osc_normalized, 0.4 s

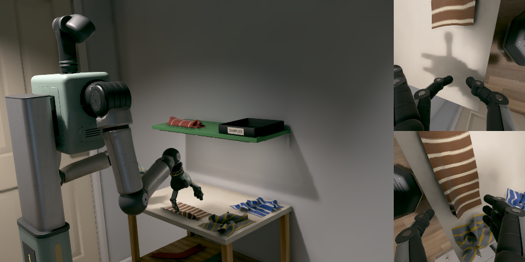R 483 -99 78, 34 3 -94, 92 -22 32, 96, tips 0 -59 146, 23 55 147, 0 54 147, -23 55 147. L 467 200 68, 37 -5 -93, -93 -1 -37, 25, tips 0 22 145, 23 -103 129, 0 -20 147, -23 -103 129. Base. Camera -614 -1416 701, 66 73 -18, 74 -67 -6

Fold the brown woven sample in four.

[0.074, 0.044, 0.040, 0.086, 0.082, -0.346, -0.09, 0.000, 0.062, -0.003, 0.000, -0.090, 0.000, 0.000, -0.083, 0.000, 0.000, -0.087, 0.000, 0.000, 0.000, 0.000, 0.000, 0.000, 0.000, 0.62, 0.000, 0.000, 0.000, 0.000, 0.000, 0.000, 0.000, 0.000, 0.000, 0.000, 0.000, 0.000, 0.000, 0.000, 0.000]
